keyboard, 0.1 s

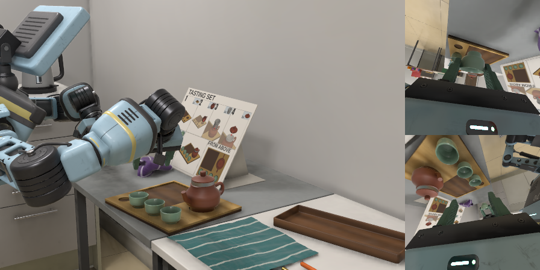R -129 407 1362, -21 77 60, -94 1 -34, 70. L -273 463 1650, 51 70 -50, 69 1 73, 53. Base. Camera 579, 0 24 97, 100 0 0

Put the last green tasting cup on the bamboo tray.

L> x14 B 2 -11 1.2
